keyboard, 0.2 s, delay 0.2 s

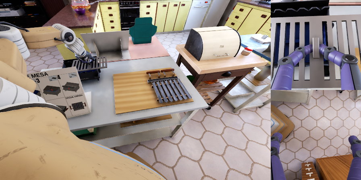R 441 177 -102, 14 90 41, 97 -21 12, 126, tips 0 -74 146, 0 74 147. L -344 442 662, -13 81 57, 97 0 23, 5, tips 0 12 145, 0 -10 146. Base. Head 34 49. Camera 611, 0 75 66, 100 0 0

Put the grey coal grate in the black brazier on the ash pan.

L> a32 f1 w6 x5
